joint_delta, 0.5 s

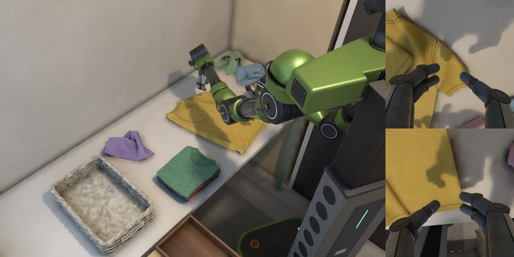R joints -28 18 98 42 -109 108, 470 64 886, 0 0 -100, 45 -89 0, 33, tips 0 -25 146, 12 25 147, -12 25 147. L joints 5 39 64 30 -77 132, 740 223 896, 0 0 -100, 72 -69 0, 34, tips 0 26 146, 12 -25 147, -12 -25 147. Torso joints 597. Base. Camera -593 748 2050, 66 -23 -72, -32 -95 1

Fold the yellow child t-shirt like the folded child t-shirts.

R509476497500466423489t500506499i500494499m500495499 L456495464481546520489t500495499i500504499m500504499 B500500500
